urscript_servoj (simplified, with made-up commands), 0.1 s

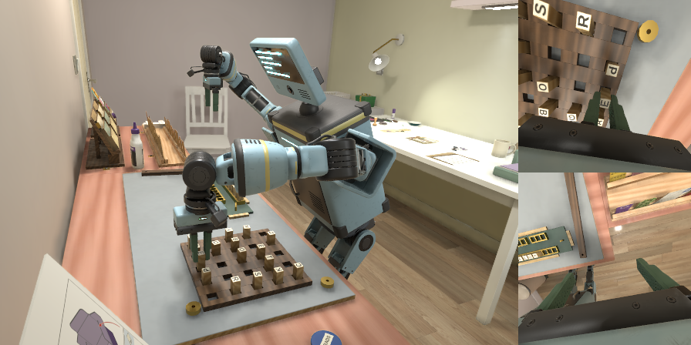R joints 168 62 -105 105 -55 116 -132, 365 -350 1257, 0 0 -100, 0 -100 0, 110. L joints 139 43 -123 64 -67 85 105, 601 409 1046, 0 0 -100, 100 0 0, 16. Torso joints 437. Base. Camera 761 1087 1509, -38 -86 -35, -92 39 4
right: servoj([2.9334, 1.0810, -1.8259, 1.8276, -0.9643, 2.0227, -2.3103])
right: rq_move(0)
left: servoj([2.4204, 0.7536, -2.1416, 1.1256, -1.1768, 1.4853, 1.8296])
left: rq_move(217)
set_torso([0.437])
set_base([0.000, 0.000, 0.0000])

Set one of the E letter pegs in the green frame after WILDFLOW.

left: servoj([2.4709, 0.7351, -2.1174, 1.1008, -1.1655, 1.5615, 1.7957])
left: rq_move(254)
